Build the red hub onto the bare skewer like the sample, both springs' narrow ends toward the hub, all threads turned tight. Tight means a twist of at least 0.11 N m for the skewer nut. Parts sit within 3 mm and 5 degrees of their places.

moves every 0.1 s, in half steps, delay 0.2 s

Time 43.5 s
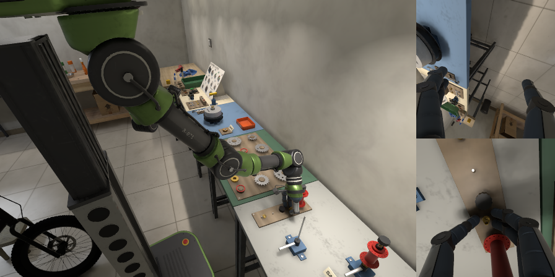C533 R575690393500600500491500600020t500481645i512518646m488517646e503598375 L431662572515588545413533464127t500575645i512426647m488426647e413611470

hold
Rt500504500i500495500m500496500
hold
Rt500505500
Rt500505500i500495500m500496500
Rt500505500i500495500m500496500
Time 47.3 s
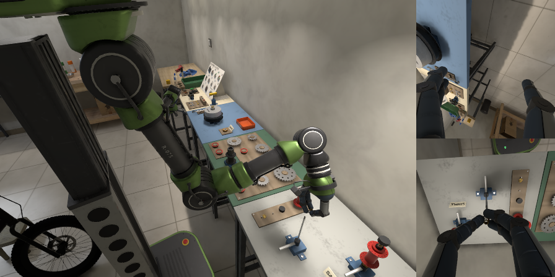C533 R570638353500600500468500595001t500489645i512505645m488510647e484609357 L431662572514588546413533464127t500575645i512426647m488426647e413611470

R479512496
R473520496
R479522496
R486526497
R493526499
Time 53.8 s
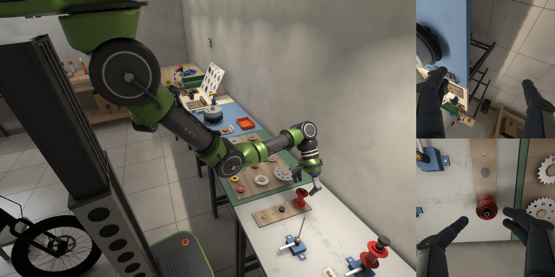C533 R587661397500600500468500595060t500461645i512538646m488538647e504597376 L431662572515588545413533464127t500575645i512426647m488426647e413611470

hold
R500512500
R499526499
R497542500501500501500
R496552499
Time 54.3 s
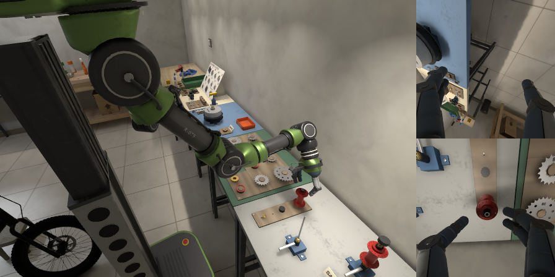C533 R587662398500600500468500595060t500461645i512538646m488538647e504597376 L431662572514588545413533464127t500575645i512426647m488426647e413611470

R499556499
R499556499
R499546499
R499532499
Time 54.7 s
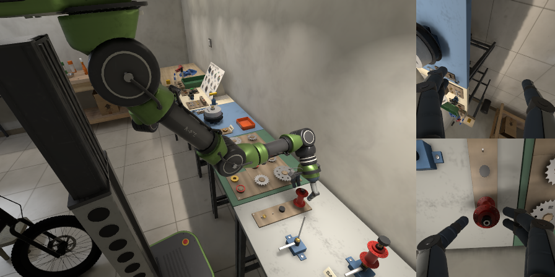C533 R587671398499600500468500595060t500461645i512538646m488538647e506596377 L431662572515588545413533464127t500575645i512426647m488426647e413611470

R497518497
hold
hold
hold
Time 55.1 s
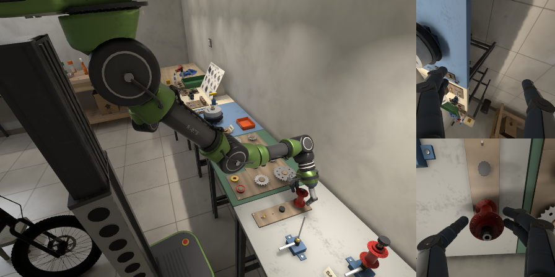C533 R587677398499600500468500595060t500461645i512538646m488538647e507595377 L431662572514588545413533464127t500575645i512426647m488426647e413611470

hold
Rt500504500i500496500m500496500
Rt500505500i500495500m500495500
Rt500505500i500495500m500495500
Rt500505500i500495500m500495500
Rt500505500i500495500m500495500
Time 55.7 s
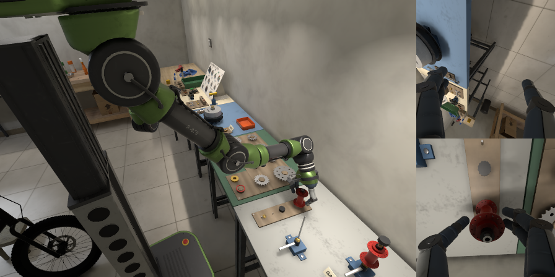C533 R587677398499600500468499595053t500464645i512535647m488535647e507595377 L431662572514588545413533464127t500575645i512426647m488426647e413611470

Rt500505500i500495500m500495500
Rt500505500i500495500m500495500
Rt500505500i500495500m500495500
Rt500505500i500495500m500495500
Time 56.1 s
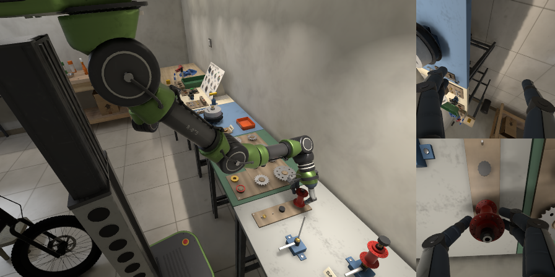C533 R587677398499600500468499595043t500470645i512530647m488529647e507595377 L431662572515588545413533464127t500575645i512426647m488426647e413611470

Rt500505500i500495500m500495500
Rt500505500i500495500m500495500
Rt500505500i500495500m500495500
Rt500505500i500495500m500495500
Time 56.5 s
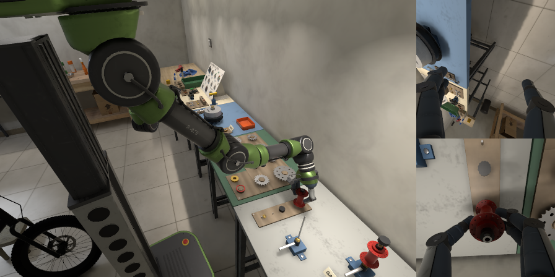C533 R587677398499600500468499595031t500476645i512524647m488524647e507595377 L431662572515588545413533464127t500575645i512426647m488426647e413611470

Rt500505500i500495500m500495500
Rt500505500i500495500m500495500
Rt500505500i500495500m500495500
Rt500502499i500498499m500498499
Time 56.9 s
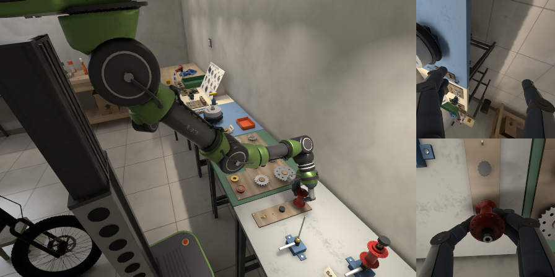C533 R587677398499600500468499595020t500481646i512519647m488518647e507595377 L431662572515588545413533464127t500575645i512426647m488426647e413611470

Rt500507497i500495498m500495498
Rt500511495i500491496m500491496
Rt500512495i500490496m500490496
Rt500512495i500489496m500490496
hold
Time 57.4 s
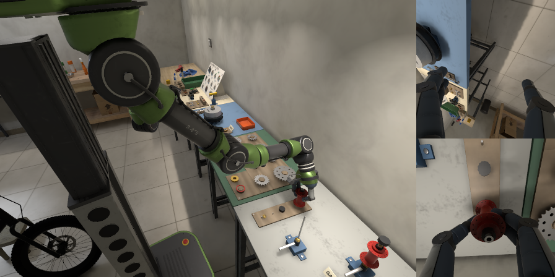C533 R587677398499600500468499595017t500483645i512518646m488517646e507595377 L431662572514588545413533464127t500575645i512426647m488426647e413611470

R499494499m500490497
R499482499t500511496
R499468499
R499456496
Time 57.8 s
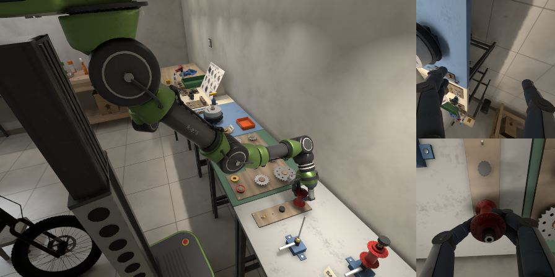C533 R587676398499600500468499595016t500483645i512517646m488517646e507595377 L431662572514588545413533464127t500575645i512426647m488426647e413611470

R497446492500498500500
R494426480500496500500
R488410463500494500500
R481402442500494500500
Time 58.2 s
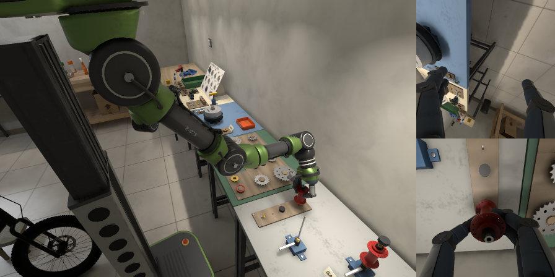C533 R587669397499600501467499594017t500483645i512517646m488517646e504597376 L431662572514588545413533464127t500575645i512426647m488426647e413611470

R475402425500492500500
R472408414500492500500
R469412408500492500500
R468418404500492500500
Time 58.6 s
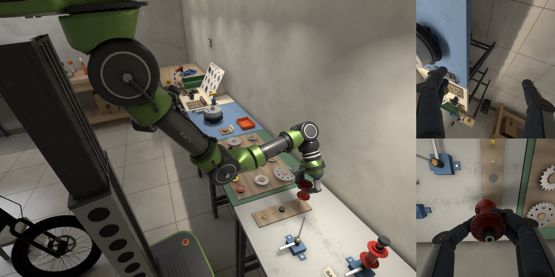C533 R584653388500600501463499593016t500483645i512517646m488517646e497603369 L431662572515588545413533464127t500575645i512426647m488426647e413611470

R468420401500492500500
R468424399497492500500
R468430401497494500500
R471440413499494501500
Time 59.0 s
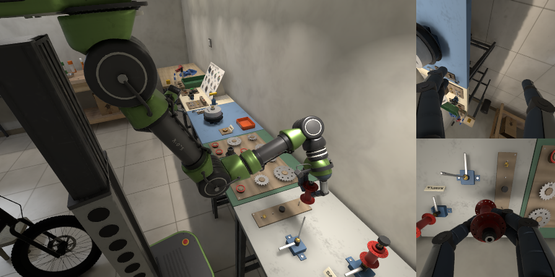C533 R578638371500600501459499591016t500483645i512517646m488517646e491606362 L431662572515588545413533464127t500575645i512426647m488426647e413611470

R478454431
R485472458
hold
hold
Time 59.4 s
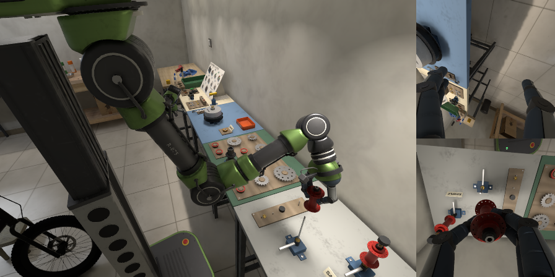C533 R574628356500600501456499590016t500483645i512517646m488517646e489608358 L431662571515588546413533464127t500575645i512426647m488426647e413611470

hold
R499498499
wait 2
R486498492503500500500
R476498485504498501500
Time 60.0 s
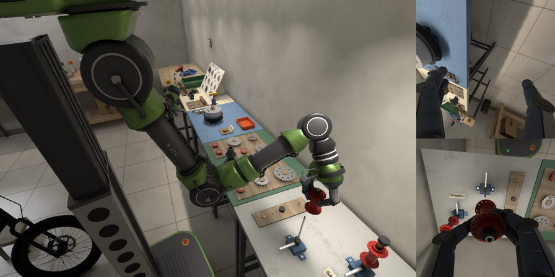C533 R574628356499600500456499590016t500483645i512517646m488517646e489608358 L431662572514588546413533464127t500575645i512426647m488426647e413611470

R467500482504500501500
R469500481504500501500
R476506488504500501500
R487508493
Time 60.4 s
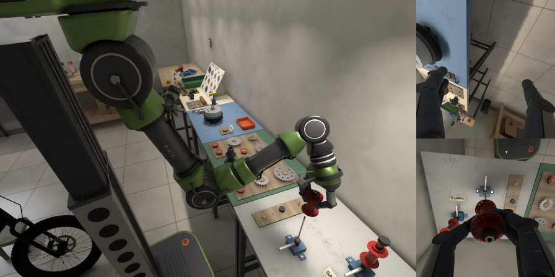C533 R569628353499600503456497590016t500483645i512517646m488517646e485609357 L431662571514588546413533464127t500575645i512426647m488426647e413611470

R494512497
R499512499
R499514499
R499514499
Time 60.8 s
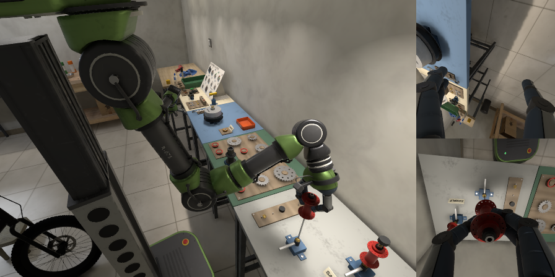C533 R568630353498600504456496590016t500483645i512517646m488517646e483610356 L431662572514588546413533464127t500575645i512426647m488426647e413611470

R499518499
R499526499
R499542499
R499558499
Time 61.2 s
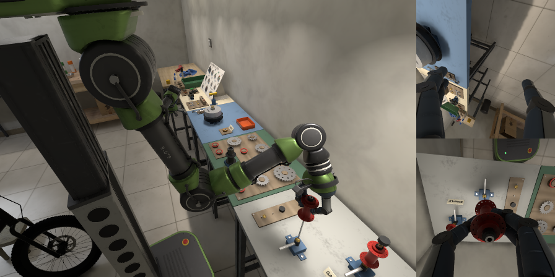C533 R568634353498600504456496590016t500483645i512517646m488516646e482610356 L431662572515588546413533464127t500575645i512426647m488426647e413611470

R499570499
R497576497
R499578499
R499576499
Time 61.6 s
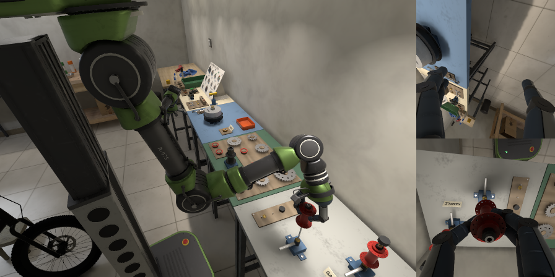C533 R568645353498600504456496589016t500483645i512517646m488516646e478611355 L431662572514588545413533464127t500575645i512426647m488426647e413611470

R499570499
R499562499
R499546499
R499532499
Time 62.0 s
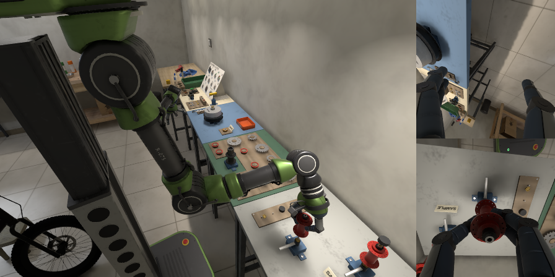C533 R568659353498600504456496590016t500483645i512517646m488516646e476611355 L431662572514588546413533464127t500575645i512426647m488426647e413611470

R499516499
hold
hold
hold
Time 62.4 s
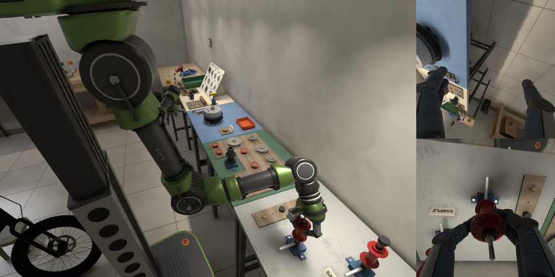C533 R568663353498600504456496590016t500483645i512517646m488516646e476611355 L431662572514588546413533464127t500575645i512426647m488426647e413611470

Rt500508497i500492497m500492497
Rt500503499i500497499m500497499
Rt500499500i500501500m500501500
Rt500498500i500502500m500502500
R497500497t500497500i500503500m500503500
Rt500496500i500504500m500504500
Rt500492500i500507500m500508500
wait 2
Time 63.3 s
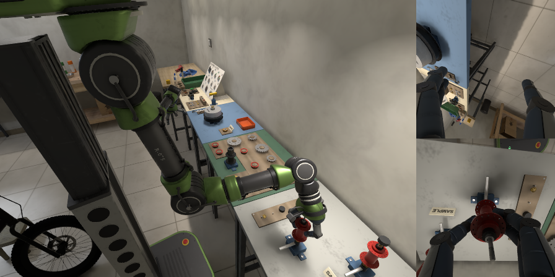C533 R568663353498600504456496590025t500479645i512522646m488521647e475611355 L431662572514588546413533464127t500575645i512426647m488426647e413611470

hold
R494498497
R474498486
R449500478500502500500
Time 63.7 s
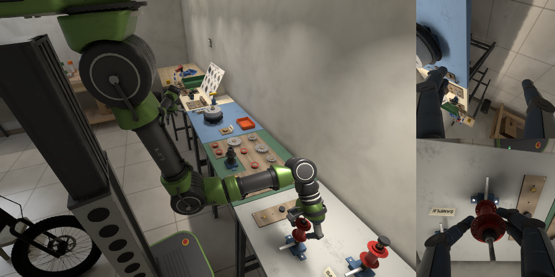C533 R568663353498600504456496590036t500473645i512527647m488527647e475611355 L431662572514588546413533464127t500575645i512426647m488426647e413611470

R421506487500510500500t500500501
R407510510499518499500
R417518550497524500500
R436526586497528500500
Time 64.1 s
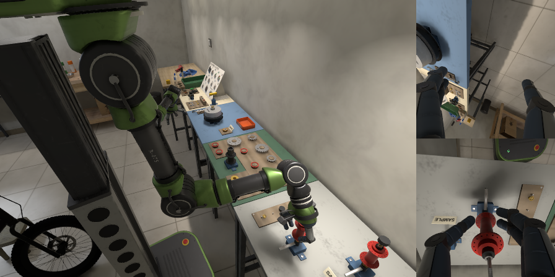C533 R557663351499600504460496592037t500473646i512527647m488527647e465613354 L431662571514588546413533464127t500575645i512426647m488426647e413611470

R460534609497530500500
R474542618497530500500
R486550618497530500500
R491556609497528500500
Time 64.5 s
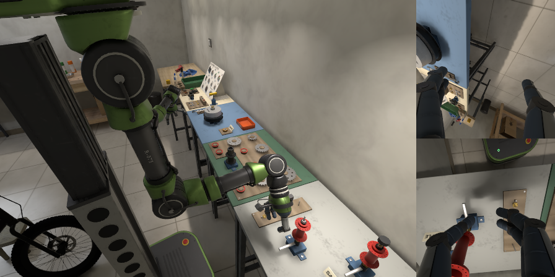C533 R548669368500600501476499597037t500473646i512527647m488527647e463613355 L431662572514588545413533464127t500575645i512426647m488426647e413611470

R494560581500524500500
R496560550500518500500
R497542520
hold
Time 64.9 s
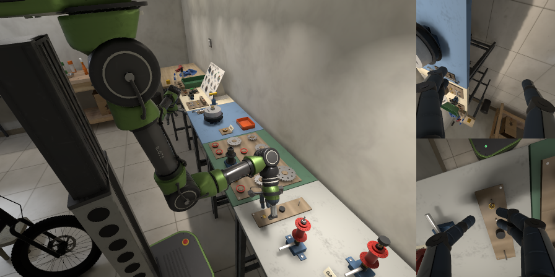C533 R547679383500600499491501600037t500473646i512527647m488527647e470612360 L431662572514588545413533464127t500575645i512426647m488426647e413611470

R499506499
hold
hold
hold
hold
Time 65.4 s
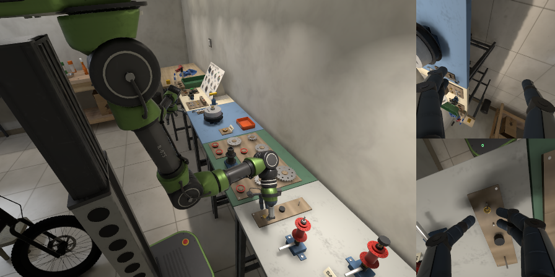C533 R547682384500600500493500600037t500473646i512527647m488527647e471612360 L431662572515588545413533464127t500575645i512426647m488426647e413611470

R500508500t500506500i500495500m500495500
R500518503
R500526503i500495500m500495500
R500528503t500503499i500499500m500498500
R500524500t500507498i500496499m500495499
R499520499t500501500i500498500m500498500
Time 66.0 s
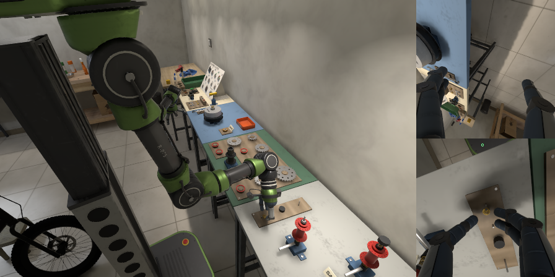C533 R547685385500600500493500600026t500478646i512522647m488522647e472612361 L431662572515588545413533464127t500575645i512426647m488426647e413611470

Rt500499500m500499500
R499506499
hold
hold
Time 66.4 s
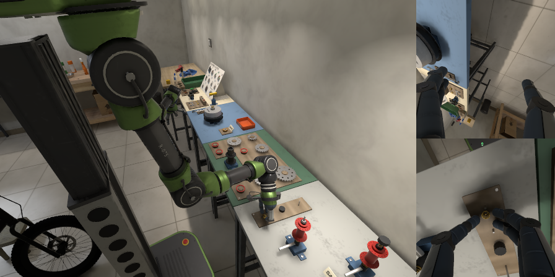C533 R547689385500600500493500600022t500480645i512520646m488520646e473612361 L431662572515588545413533464127t500575645i512426647m488426647e413611470

hold
Rt500504500i500495500m500495500
hold
Rt500504500i500495500m500495500
Rt500504500i500495500m500495500
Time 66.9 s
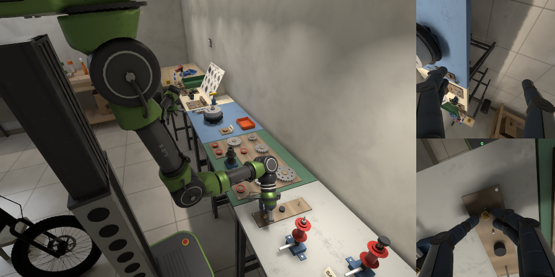C533 R547689385500600500493500600018t500482645i512517647m488517647e473612361 L431662572514588545413533464127t500575645i512426647m488426647e413611470

Rt500504500i500495500m500495500
Rt500504500i500495500m500495500
Rt500499500i500499500m500495500
Rt500499500m500495500
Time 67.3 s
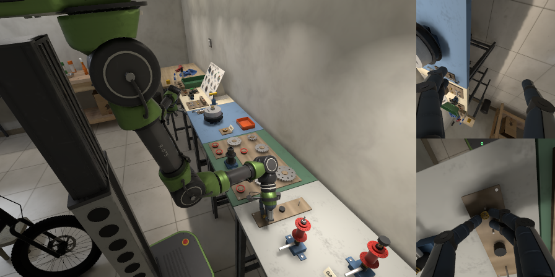C533 R547689385500600500493500600010t500485645i512513647m488511647e473612361 L431662572515588545413533464127t500575645i512426647m488426647e413611470

Ri500500499m500495500
Rt500501500i500498500m500499500
Rt500504499i500496499m500499499
hold
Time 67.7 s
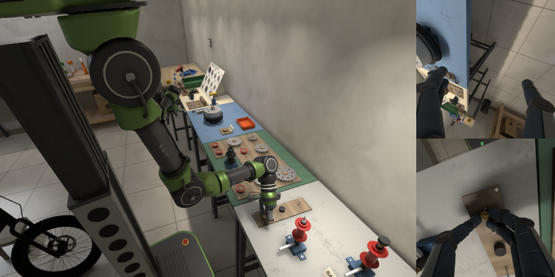C533 R547689385500600500493500600008t500484646i512513647m488507647e473612361 L431662572515588545413533464127t500575645i512426647m488426647e413611470

Rt500504499i500496499m500499499
hold
R499490499
R499474499
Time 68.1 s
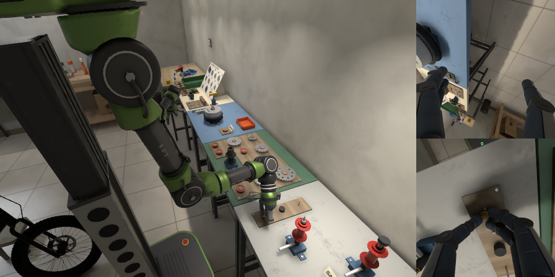C533 R547689385500600500493500600005t500487645i512512647m488506646e473612361 L431662572515588545413533464127t500575645i512426647m488426647e413611470

R500448497500498500500
R501420496500494500500
R503396491500490500500
R506382489500488500500
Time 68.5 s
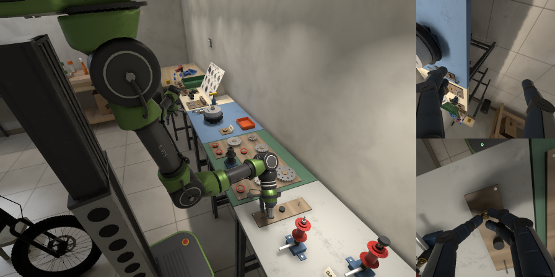C533 R547681385500600500492500600005t500487645i512512647m488506646e471612361 L431662572514588545413533464127t500575645i512426647m488426647e413611470

R510376482500488500500
R514376474500486500500
R521380464500486500500
R529386453500486500500
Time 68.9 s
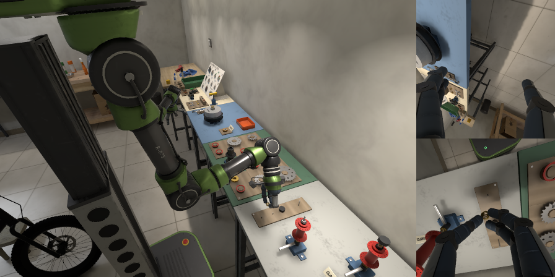C533 R549660383500600500484500599005t500487645i512512647m488506646e470612359 L431662572515588545413533464127t500575645i512426647m488426647e413611470

R540398439500488500500
R552414424500488500500
R560436413500488500500
R567458403499486501500
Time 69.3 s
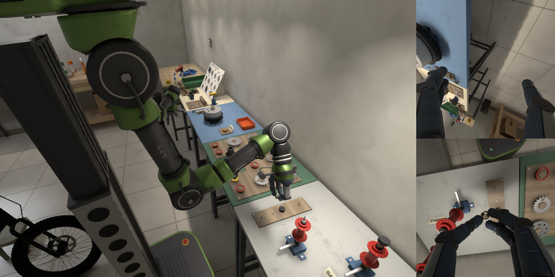C533 R555642373500600501476499597005t500487645i512512647m488506646e474611359 L431662572515588545413533464127t500575645i512426647m488426647e413611470

R564478406499488501500
R556492417499490499500
R539498440499492499500
hold
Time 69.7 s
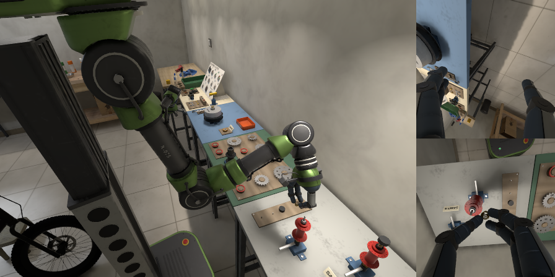C533 R566637358499600501469499595005t500487645i512512647m488506646e482610358 L431662572515588545413533464127t500575645i512426647m488426647e413611470

R507498487
hold
Rt500502499i500495498
hold
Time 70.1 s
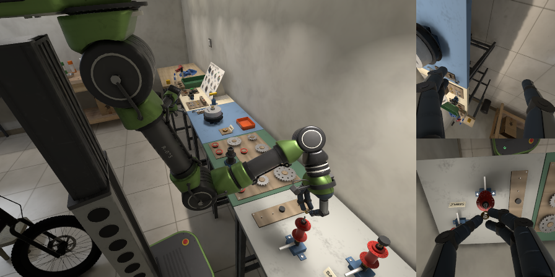C533 R569637354500600500467500594005t500487645i512512647m488506646e483609357 L431662572515588546413533464127t500575645i512426647m488426647e413611470

hold
hold
hold
hold
R496500499
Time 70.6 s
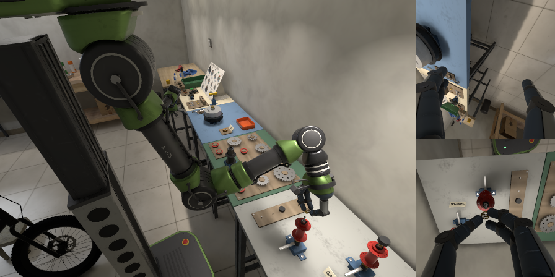C533 R569637354500600500467500595005t500486645i512512647m488506646e483609357 L431662572514588546413533464127t500575645i512426647m488426647e413611470

hold
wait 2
R499508499
R497518500
R497522500
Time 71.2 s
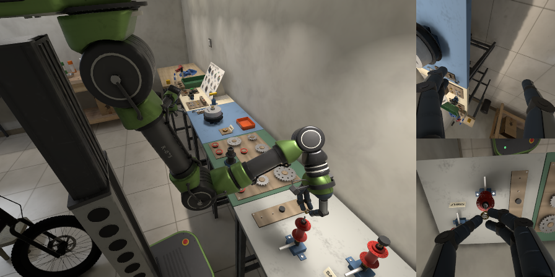C533 R569637354500600500467500595005t500486645i512512647m488506646e483610357 L431662572514588546413533464127t500575645i512426647m488426647e413611470

R499520499
R499516499
R499514499
R499514499
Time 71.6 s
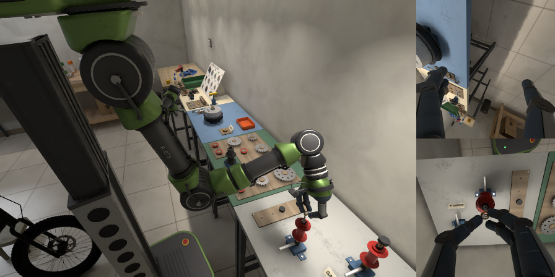C533 R569641354500600500467500595005t500486645i512512647m488506646e482610357 L431662572514588546413533464127t500575645i512426647m488426647e413611470

R499516499
R499520499
R499522499
R499522499
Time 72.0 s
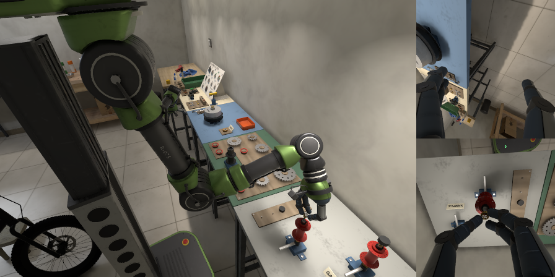C533 R569644354500600500467500595005t500486645i512512647m488506646e481610357 L431662572514588546413533464127t500575645i512426647m488426647e413611470

R499518499
R499512499
hold
hold
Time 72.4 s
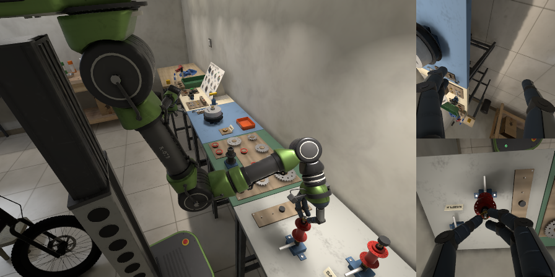C533 R569647354500600500467500595005t500486645i512512647m488506646e480610356 L431662572514588546413533464127t500575645i512426647m488426647e413611470

hold
Rt500501500i500497499
Ri500499500
Rt500499500i500501500m500501500
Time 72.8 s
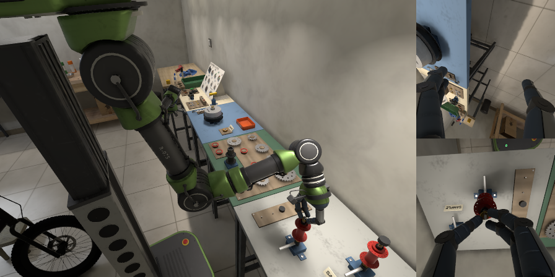C533 R569648354500600500467500595005t500486645i512511647m488506646e480610356 L431662572514588546413533464127t500575645i512426647m488426647e413611470

Rt500497500i500503500m500503500
Rt500496500i500504500m500504500
Rt500494500i500506500m500508500
Rt500487500i500513500m500517501
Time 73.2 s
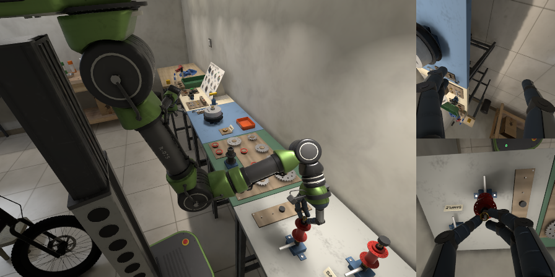C533 R569648354500600500467500595008t500485645i512513647m488507646e480610356 L431662572514588546413533464127t500575645i512426647m488426647e413611470

Rt500490500m500516501
Rm500512501
hold
R499494499
